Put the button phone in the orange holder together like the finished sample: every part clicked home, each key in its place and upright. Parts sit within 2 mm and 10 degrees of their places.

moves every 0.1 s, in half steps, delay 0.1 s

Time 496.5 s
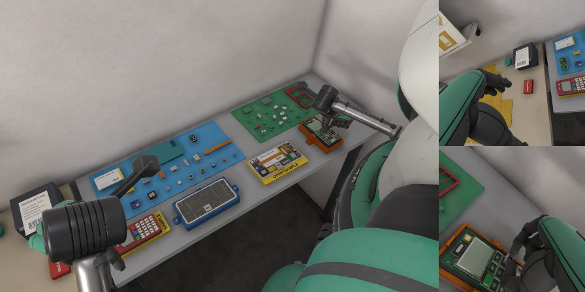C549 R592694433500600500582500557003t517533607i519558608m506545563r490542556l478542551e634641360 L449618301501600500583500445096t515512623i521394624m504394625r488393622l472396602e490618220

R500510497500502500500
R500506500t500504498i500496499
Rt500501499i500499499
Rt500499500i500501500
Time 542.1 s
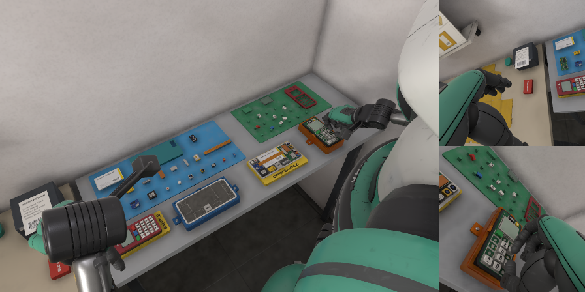C549 R593691426508599515446492584005t518533606i518561607m506543574r490540566l479539560e662617345 L449618301501600500583500445096t515512623i521394624m504394625r488393622l472396602e490618220

hold
R502498501490504505500t500501500i500499500
R503498503484508510500t500502500e505492518
R503504505484508510500t500504499i500496499m500500497r500501498l500500498e499502510
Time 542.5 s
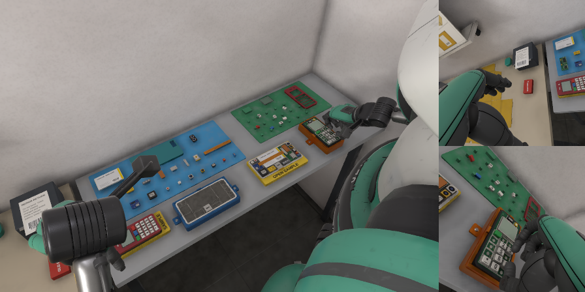C549 R593690426507599512448493585006t518531606i518562607m506543574r490540566l479539560e662617346 L449618301501600500583500445096t515512623i521394624m504394625r488393622l472396602e490618220

R502512504488504508500t500501500i500499500m500501500r499500500l501500500
R502510501493502505500t500502499i500498499m500500499r500500499l500500499
Rt500499501i500501501m500500502r500500501l500500501e498504496
hold
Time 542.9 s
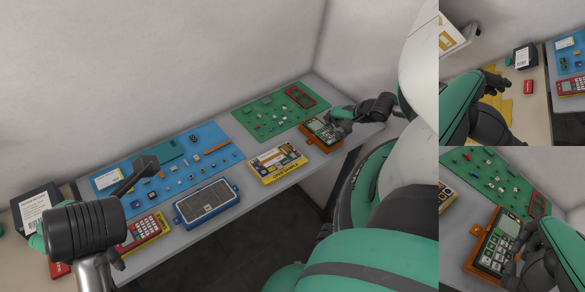C549 R593692427502600503451498587003t518534606i518560607m507544573r490540565l479539559e662617348 L449618301501600500583500445096t515512623i521394624m504394625r488393622l472396602e490618220

Rr500500501
hold
R496502499505492497500
R491504495512486495500
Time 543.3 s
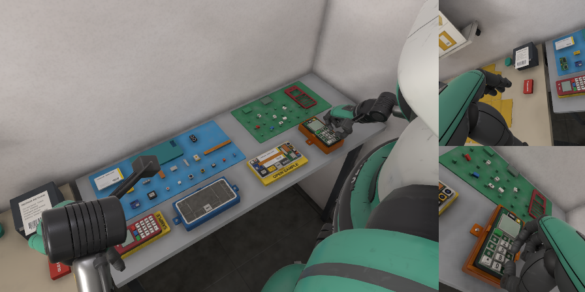C549 R593692427501600503451498587004t518533607i518561608m507543574r490540566l478539559e662617347 L449618301501600500583500445096t515512623i521394624m504394625r488393622l472396602e490618220

R491508492515482492500
R492512493515482492500
R495516496
R498514499
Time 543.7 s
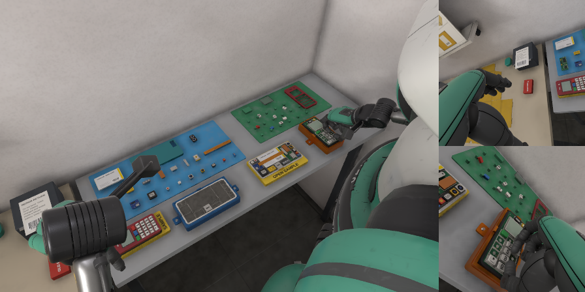C549 R592694426506599514440492580004t518533607i518561608m507543574r490540566l478539560e661618346 L449618301501600500583500445096t515512623i521394624m504394625r488393622l472396602e490618220

R500508500500500500500
hold
Rt500503500i500497500
Rt500505500i500495500
Ri500495500
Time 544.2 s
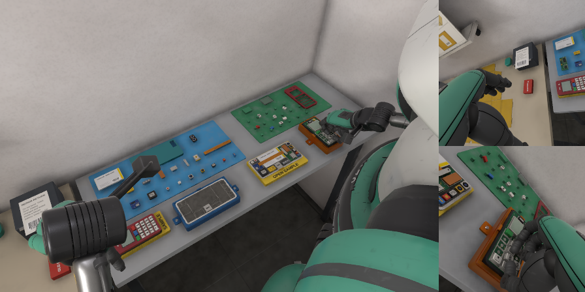C549 R592695426506599514440492579002t518534606i518560608m507543574r490540566l478539560e661619346 L449618301501600500583500445096t515512623i521394624m504394625r488393622l472396602e490618220

Ri501495500
Ri501495499
Rt500498499i500498498
Rt500500498i500497497m500500498r500500498l500500498
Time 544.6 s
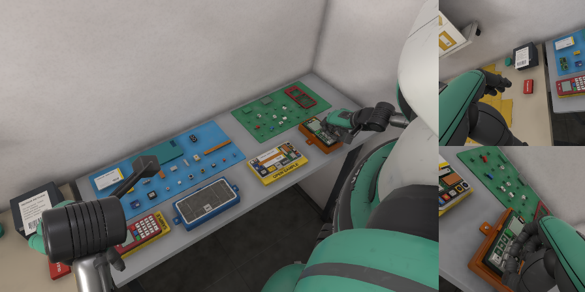C549 R592695426506599515440492579000t517538606i519556609m507543574r490540566l478539560e661619346 L449618301501600500583500445096t515512623i521394624m504394625r488393622l472396602e490618220

Rm500500497r500500497l501500497
Rt501502499i501496499m500500497
R500500500t500503500m500500497r500500497l501501497
Rt500500502i500501502m500500503r500500503l500500503
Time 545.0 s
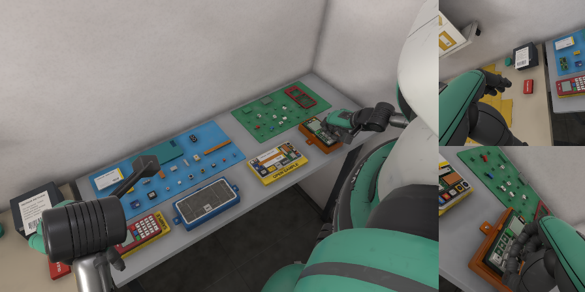C549 R592696426506599514440492579000t518538604i519552606m507543571r490540563l479539557e661619346 L449618301501600500583500445096t515512623i521394624m504394625r488393622l472396602e490618220

Rt500503502i500499502
hold
Rt500504501
Rt500501500i500499500
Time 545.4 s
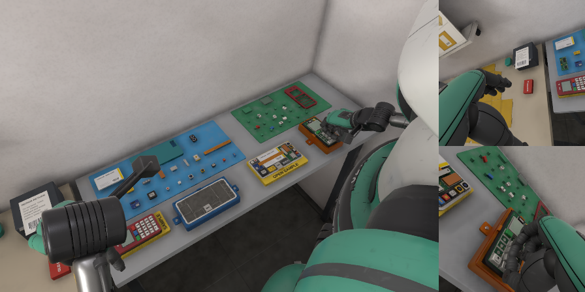C549 R592695426506599515440492579000t518540606i520552608m507543574r490540566l479539560e661619346 L449618301501600500583500445096t515512623i521394624m504394625r488393622l472396602e490618220

R500500500t500503498i500496498m500500498r500500498l500500498
Rt501505497i501495497m500500497r500500497
Rm500500497l501500497
Rm500500497r500500497l501501497
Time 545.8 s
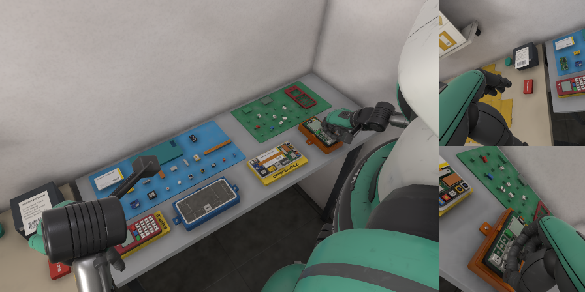C549 R592695426506599514440492579000t517541606i520551607m507543572r490540564l479539558e661619346 L449618301501600500583500445096t515512623i521394624m504394625r488393622l472396602e490618220

Rm500500497r500500497
R500498500l500500498
R500490500t501502499i500499499m499500500r500500501l501500501
R502482501t500499500i499502500m500500504l500500502
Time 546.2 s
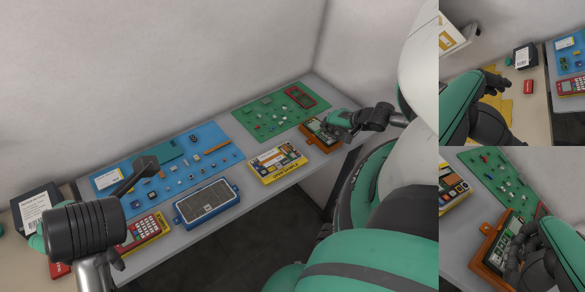C549 R591695426506599514440492579000t517541606i520551607m507543569r490540561l479540555e661619346 L449618301501600500583500445096t515512623i521394624m504394625r488393622l472396602e490618220

R506476505t500491502i498510501m500500505r500500502l500500502
R508476507t500491500i498511500r500500502l500500502
R505484504r500500502l500500502
Rr500500502
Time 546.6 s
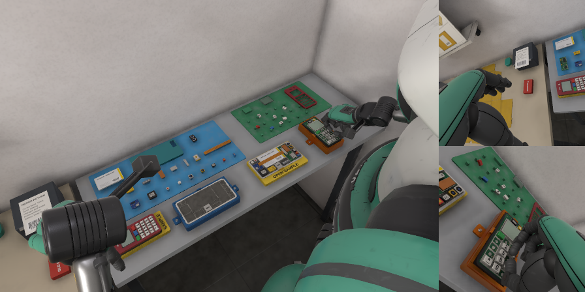C549 R592691427506599515440492579002t517534607i519559608m507543573r490540563l479540557e663616346 L449618301501600500583500445096t515512623i521394624m504394625r488393622l472396602e490618220

Rr500500502l500499501
Rl500499501
R500498500500506500500t500501500
R501496498499526502500t500503499i500498499r500500499l500500499
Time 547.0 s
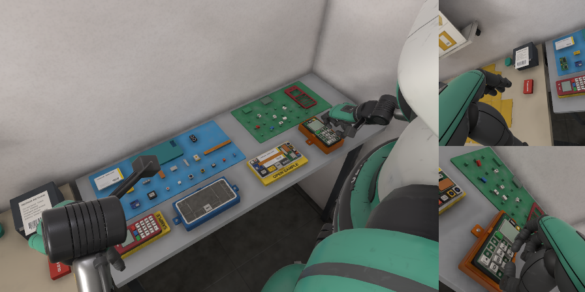C549 R593690427506599514441492580007t518532606i518563608m507543574r490540566l479539560e663616346 L449618301501600500583500445096t515512623i521394624m504394625r488393622l472396602e490618220

R500496497495550503500t500502500i500498500r499500500l501500500
R500496494493570505500t500501499i500498499e436570452
R498498493493584505500t500503499i500497499m500500497r500501498l500501498e448554486
R500500494495592506500t500499500i500500501m500500501r500501500l500500501e457546518
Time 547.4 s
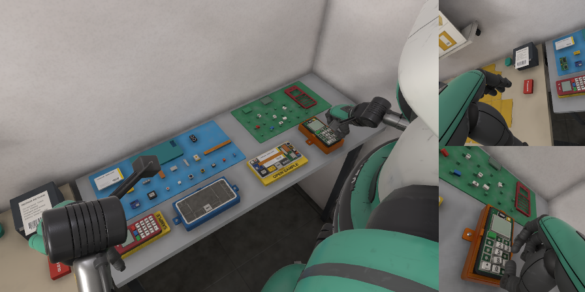C549 R593690425508599508477494597004t518534606i518561607m507543574r490540566l479539559e654626337 L449618301501600500583500445096t515512623i521394624m504394625r488393622l472396602e490618220

R501500496496598507500t500501500i500499500m499500500l500500499e454546534
R502502494496600507500t500498501i500501501m500500502l500500501e450546541
R502502491498596506500t500499501r500500501e440546538
R502506491499584504500l500500501e443540532
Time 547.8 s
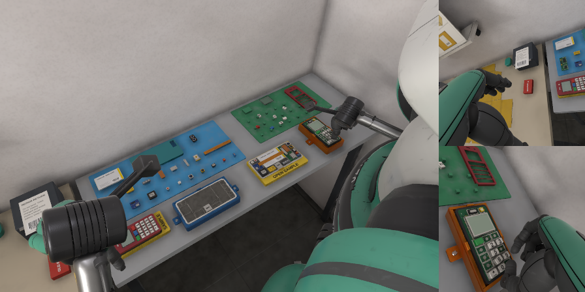C549 R593690424504600501547498588003t518534606i518561608m506543574r490541566l479539559e644636342 L449618301500600500583500445096t515512623i521394624m504394625r488393622l472396602e490618220

R501508493500572506500e448534523
R501510496500554506500e463522521
R501510498500536503500e479512521
R500506500500518500500e491504513
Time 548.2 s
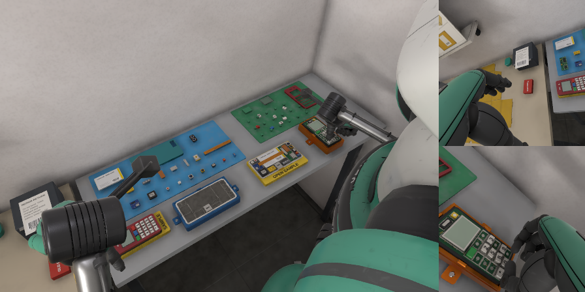C549 R593692422500600500582500557004t518533606i518561608m507543574r490541566l478539560e633643347 L449618301501600500583500445096t515512623i521394624m504394625r488393622l472396602e490618220

hold
hold
hold
R496510507
R494520513498500499500t500503500i500497500
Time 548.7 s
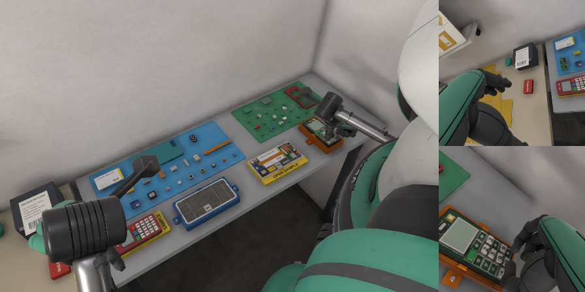C549 R593692422500600500585500553004t518533606i518561608m507543574r490541566l478539560e632644349 L449618301501600500583500445096t515512623i521394624m504394625r488393622l472396602e490618220

R495516512t500505500i500495500
hold
Ri501495500
Ri501495500
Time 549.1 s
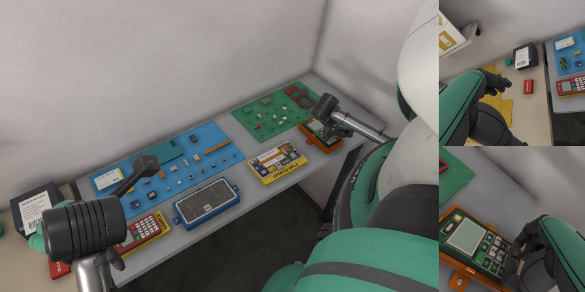C549 R592695424501600499585500553000t518538607i518557608m507543574r490541566l478539560e630644350 L449618301501600500583500445096t515512623i521394624m504394625r488393622l472396602e490618220

Rt500501500i501495500
Rt500502500
Rt500504500
Rt500504500
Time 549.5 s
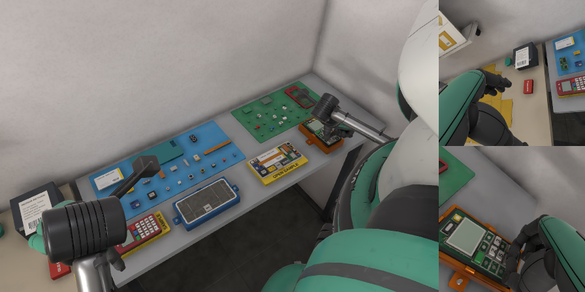C549 R592695424501600500585500553000t518539607i519552608m507543574r490541566l478539560e630644350 L449618301501600500583500445096t515512623i521394624m504394625r488393622l472396602e490618220

R500502500t500501499i500497499
R500506500t500502498i500496498m500500498r500500497l501500498
R500508500m500500497l501500497
Rt501503498i501496498m500500497r500500497
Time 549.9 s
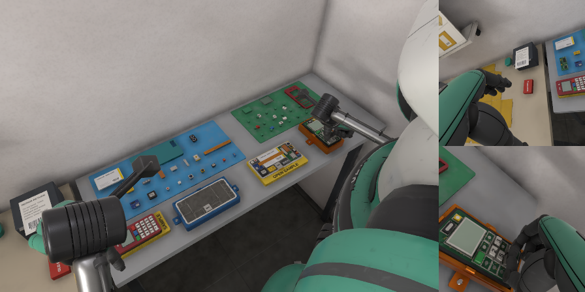C549 R592695424501600500585499553000t517540607i519551608m507543574r490541566l479539559e630644350 L449618301501600500583500445096t515512623i521394624m504394625r488393622l472396602e490618220

R500506497500508500500t501505497i501495497m500500497r500500497l500500497
R500506497500516500500m500500497r500500497
R498506499498520499500m500500497l501501498
R498506499498520499500m500500497r500500497l501501498
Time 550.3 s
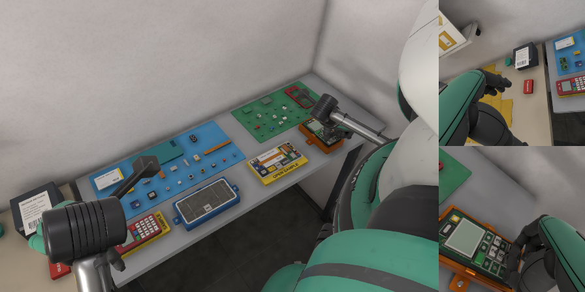C549 R592696424501600500588499548000t518540606i519550607m507543570r490540562l479539556e629645350 L449618301501600500583500445096t515512623i521394624m504394625r488393622l472396602e490618220

R501506498500520500500m500500497l501501498
R501506498500520500500m500500497r500501497l500500498
R500504500m500500497l500500498
R500504500497506500500r500501498l500501498
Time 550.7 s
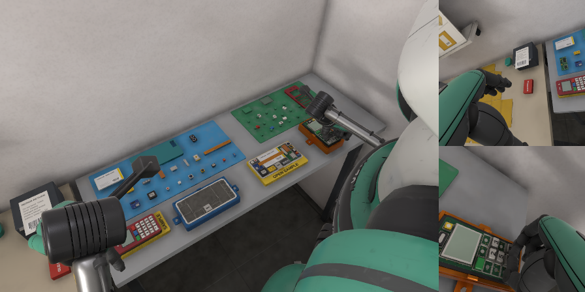C549 R592696424501600501594499535000t518540605i519550606m507544566r490541559l479540553e623647350 L449618301501600500583500445096t515512623i521394624m504394625r488393622l472396602e490618220

R501512498497510500500m500501498
R501522498500516500500r500501499l500501499
R501530498
R501534498497504500500m500501499r499501499
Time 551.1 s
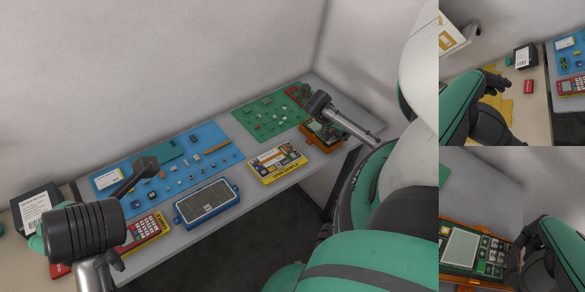C549 R592696424500600501597499526000t517540604i520551605m507544563r490542557l479541551e620648351 L449618300501600500583500445096t515512623i521394624m504394625r488393622l472396602e490618220

R501532498t501505500r499501499
R501532498
R501532498496500499500
hold
R501528498e503500503
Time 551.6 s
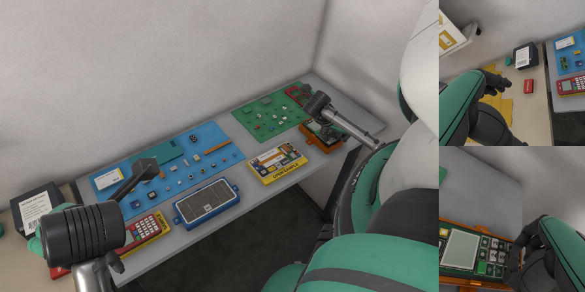C549 R592697424500600502597499525000t517540603i520551604m507545563r490543556l478542551e620648351 L449618300501600501583500445096t515512623i521394624m504394625r488393622l472396602e490618220

R501508498t501503502i500498502m500500502r500499502l500499501e506498505
R498488499496496499500t500498502i499504503m499498506r500499504l501499503
R481480507496480499500t500494502i498509502m499497508r500498508l501498507
R459478517498462499500t500494501i499509501m500499508l500499505
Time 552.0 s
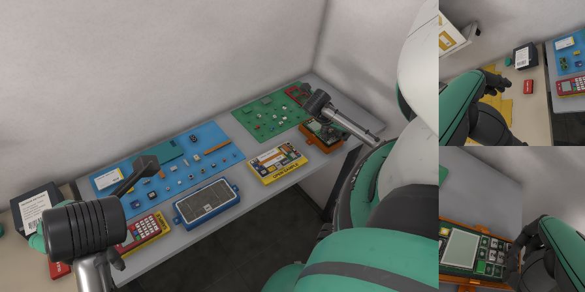C549 R590695425501600499595499531000t517538606i519554607m506543568r490541560l479540554e622648352 L449618301501600500583500445096t515512623i521394624m504394625r488393622l472396602e490618221

R435482525500442500500t500495501m500500505
R421490532502426501500m500501503r500500502l500500502
R410496538502416501500m500500502r500500502e522484551
R406498540499412502500e519482560
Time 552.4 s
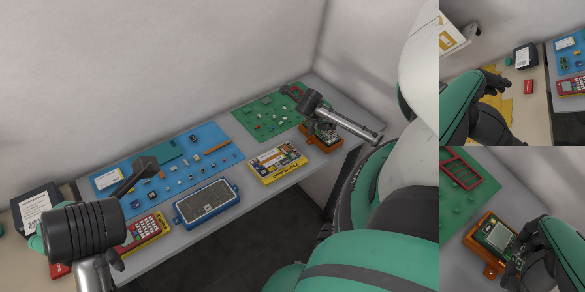C549 R574692431501600500567499574004t517533607i518561608m506543573r490540565l478539558e625646361 L449618301501600500583500445096t515512623i521394624m504394625r488393622l472396602e490618220

R403500540499412502500m500500501l501500501e515480561
R403504537500410503500e510478562
R403506537500410503500e505476563
R405510539500412503500e498474565
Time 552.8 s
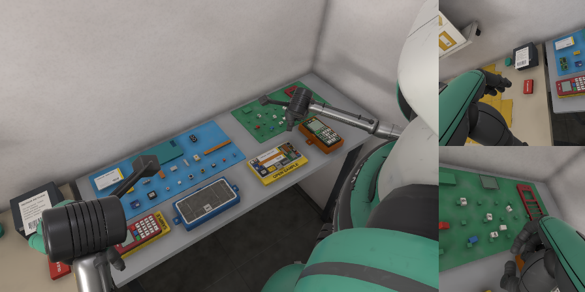C549 R554693440502600499508501600004t517533607i518561608m506543574r490540566l479539559e626641375 L449618301501600500583500445096t515512623i521394624m504394625r488393622l472396602e490618220

R413512535500422503500
R427516532500432503500
R448520523500450503500
R466522515500468503500
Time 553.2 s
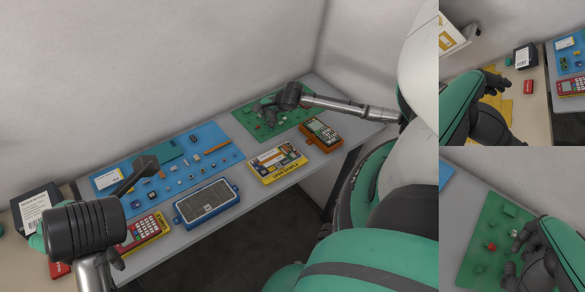C549 R539697446502600500463501593004t517533607i518561608m506543574r490540566l479539559e624637384 L449618301500600500583500445096t515512623i521394624m504394625r488393622l472396602e490618220

R483514507500484503500
R495504503
hold
hold
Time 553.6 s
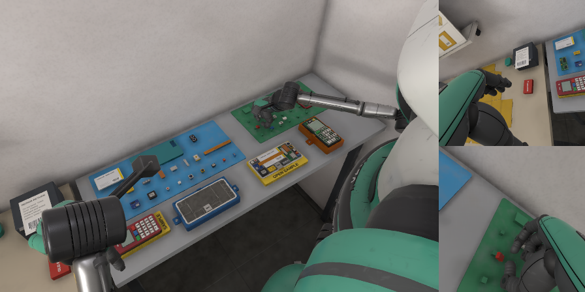C549 R536699447501600500453501588004t517533607i518561608m506543574r490540566l479539559e622636387 L449618301501600500583500445096t515512623i521394624m504394625r488393622l472396602e490618220

R493510496502506501500
R488520495502510501500
R490520496
R497514500t500503500i500497500
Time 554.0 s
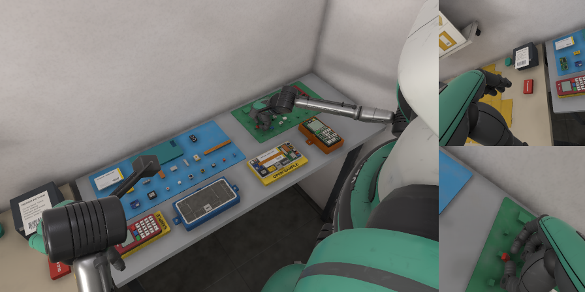C549 R534702447500600500457500590004t517533607i518561608m506543574r490540566l479539559e620638386 L449618301501600500583500445096t515512623i521394624m504394625r488393622l472396602e490618220

R500508500t500505500i500495500
R500504500i500495500
Ri501495500
Rt500499499i500498499
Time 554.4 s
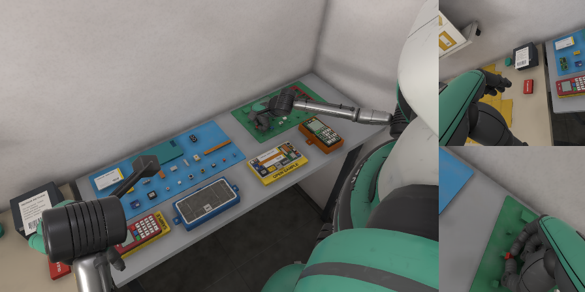C549 R534703447500600500457500590000t517536607i518557609m506543574r490540566l479539559e619639385 L449618301501600500583500445096t515512623i521394624m504394625r488393622l472396602e490618220

Rt501501497i501496497m500500498r500500498l500500499
Rt501503497i501495496m500500497r500500497l500500497
Ri501496497m500500497
Rt501505498i501495498m500500497r500500497
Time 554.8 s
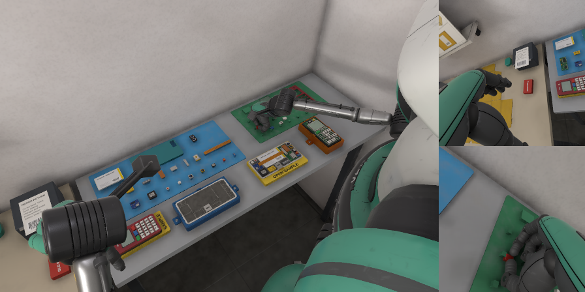C549 R534704447500600500457500590000t518535606i519556608m506543572r490540564l479539557e619639385 L449618301501600500583500445096t515512623i521394624m504394625r488393622l472396602e490618220

Rt500504499i500497499m500500497r500500497l501501498
R500498500t500502499i500498499m500500497l501501498
R500488500i500498499m500500497r500501498l500501498
R504478498
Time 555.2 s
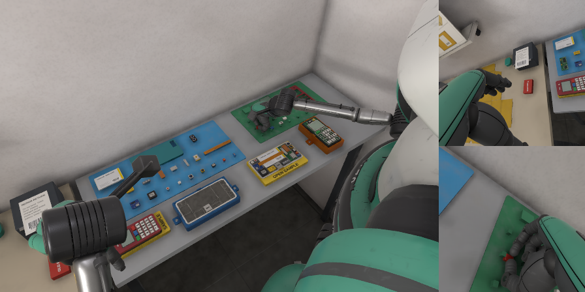C549 R534703447500600500457500590000t518535606i519556608m507543568r490541561l479540554e619639385 L449618301501600500583500445096t515512623i521394624m504394625r488393622l472396602e490618220

R520466496
R541460493
R572464488500498500500
R597472484t500503499i500497499m500501501e596454491
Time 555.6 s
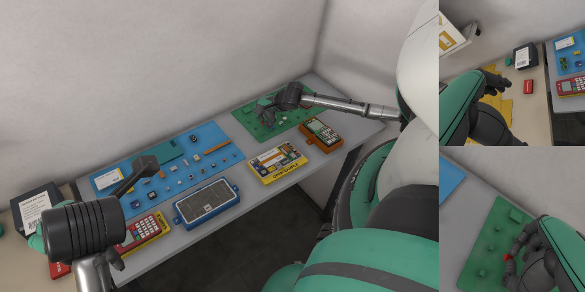C549 R540696445500600501457500590000t518535606i519556608m507543567r490541560l478541554e624637385 L449618301501600500583500445096t515512623i521394624m504394625r488393622l472396602e490618220

R612480482500498500500t501504499m500501500r500501499
R616486480500496500500i501496498m500501499r500501498l500500499
R619494480t501505498i501495497m500500498l500501498
R618498481498496499500m500500497r500501498
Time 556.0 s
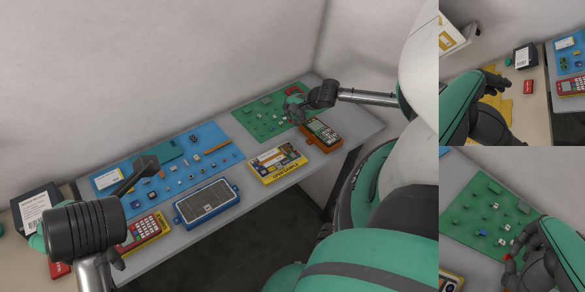C549 R564692441500600501455499589000t518536606i519556608m507544566r490542559l478541553e646625381 L449618301501600500583500445096t515512623i521394624m504394625r488393622l472396602e490618220

R608502483r500501498l500501498
R591506484m500501498
R569512489500498500500
R546514493r500500499
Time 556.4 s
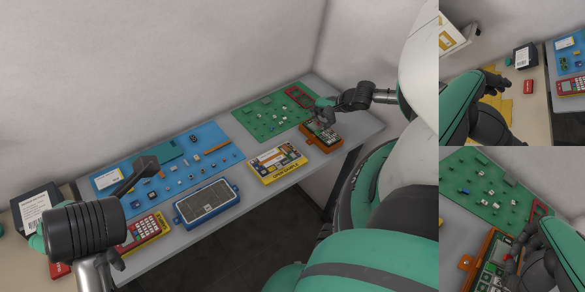C549 R587693437500600500453499588000t518535606i519556608m507545563r490543557l478542551e662613368 L449618301501600500583500445096t515512623i521394624m504394625r488393622l472396602e490618220

R524510497t500503498i501497498m500500501r499500500l501500501
Rt500502499m500499502r500499502l501499502
Rm500499503r500499503
Ri500498499m500499503l501499502
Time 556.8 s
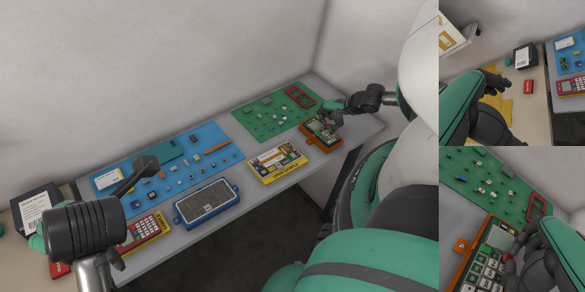C549 R590694437500600500453499588000t518535606i519556608m507545565r490542558l478541552e663612367 L449618301501600500583500445096t515512623i521394624m504394625r488393622l472396602e490618220

hold
R500502500500506497500
R500506500500510497500
R498506499
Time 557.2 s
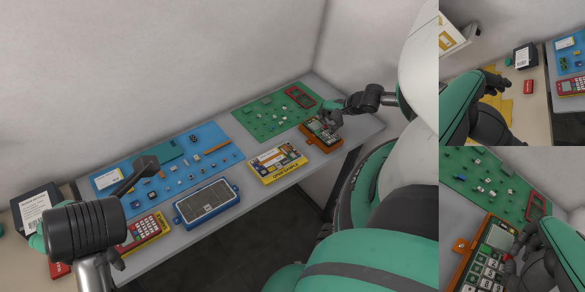C549 R590695437501600500456500590000t518535607i519556608m507544567r490542559l479541554e662614366 L449618301501600500583500445096t515512623i521394624m504394625r488393622l472396602e490618220

R501506498t500502499m500500501r500500501l500500501
Rt500501500i500499500r500500501l500500501
Rt500499500i500501500m500500499r500500499l500500499
Rt500498500i500502500m500500499r500500499l500500499
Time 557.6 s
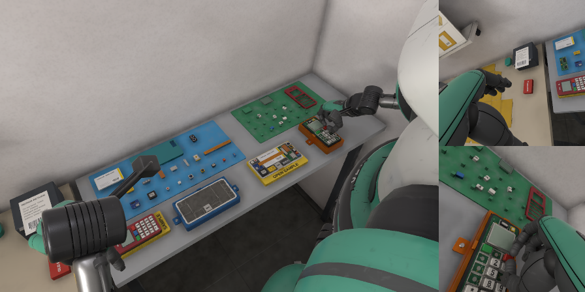C549 R590696437501600500457500590000t518535607i519556608m507544567r490542560l478541554e662614365 L449618301501600500583500445096t515512623i521394624m504394625r488393622l472396602e490618220

hold
Rt500499500i500503500m500500502r500500502l501499502
R500498500t500501500m500500505r500498503l501498503
R500494500t500501500m500500506r500498504l501498503
